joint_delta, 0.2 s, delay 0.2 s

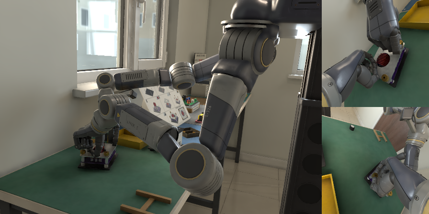R joints -17 71 -60 17 93 -87 -102, 512 105 44, 0 0 -100, -65 76 0, 3, tips 18 34 106, 18 60 108, 7 44 71, -10 40 63, -21 39 57. L joints 68 37 -80 98 36 -59 0, 522 215 38, 11 -3 -99, -94 33 -11, 0, tips 18 -41 103, 21 -50 106, 7 -45 63, -10 -43 56, -22 -42 51. Torso joints 536. Base. Camera 6 882 386, 38 -90 -21, -92 -40 5

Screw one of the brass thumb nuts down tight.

R497502501492501499496505t495497500i504504500m500500500r500500500l500500500 L500494493486496507494500t501495499i500505498m500500501r500500500l500500500 T499 B500500500
